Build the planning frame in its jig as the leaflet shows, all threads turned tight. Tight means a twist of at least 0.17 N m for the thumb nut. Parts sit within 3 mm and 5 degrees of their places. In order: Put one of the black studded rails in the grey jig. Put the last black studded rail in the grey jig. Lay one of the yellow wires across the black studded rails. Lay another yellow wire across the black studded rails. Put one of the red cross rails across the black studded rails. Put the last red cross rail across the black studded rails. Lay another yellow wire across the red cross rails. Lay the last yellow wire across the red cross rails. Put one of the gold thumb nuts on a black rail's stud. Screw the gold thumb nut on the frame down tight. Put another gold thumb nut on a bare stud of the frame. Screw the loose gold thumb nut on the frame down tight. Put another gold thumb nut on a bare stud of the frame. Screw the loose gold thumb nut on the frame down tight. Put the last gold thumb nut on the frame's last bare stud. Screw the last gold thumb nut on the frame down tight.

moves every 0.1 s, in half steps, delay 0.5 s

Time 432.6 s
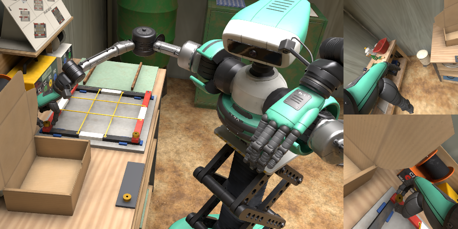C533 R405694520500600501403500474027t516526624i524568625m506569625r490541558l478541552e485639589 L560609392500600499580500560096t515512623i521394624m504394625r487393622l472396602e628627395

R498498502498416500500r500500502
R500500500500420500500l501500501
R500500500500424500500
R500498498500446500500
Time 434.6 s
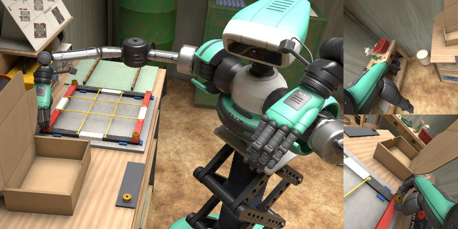C533 R404694520499600500500500400019t515530625i524565626m507563625r490540566l479539560e478643572 L559609392500600499580500560096t515512623i521394624m504394625r487393622l472396602e628627395

R502498498500582500500t505524491i498486496m500489496r500500497l500500498
R502498498500584500500t505523491i499487496m499490496l500500498
R502498498500592500500t505521492i499488496r500501497l500501498
R502498496500600500500t504519494i499489497m499491497l500501498
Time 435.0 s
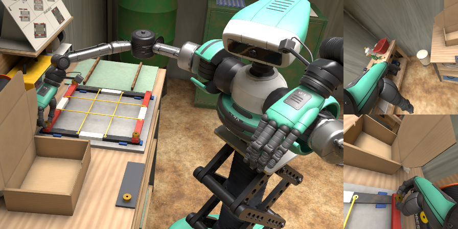C533 R404695520500600500444500417015t514533623i523564625m506562624r490541562l479540556e484641588 L560609392500600499580500560096t515512623i521394624m504394625r487393622l472396602e628627395

R500498496502606500500t504517494m500492497r500501498e474484440
R500498496502610500500t504516494i498490497l500501499
R500498498502580502500t504515495i498491497m500494498r499501499l500501499
R500498498502536500500t504514496i498492498
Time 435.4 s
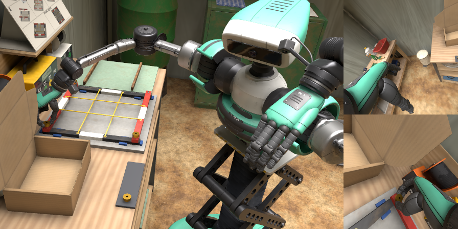C533 R405695520500600500406500465015t514533623i524564625m506562624r490540559l479540553e486639592 L559609392500600499580500560096t515512623i521394624m504394625r487393622l472396602e628627395

Rt505515496r499501499
Rr500501499
Rt504514496m500495498
Rt501506498i499496499m500498499
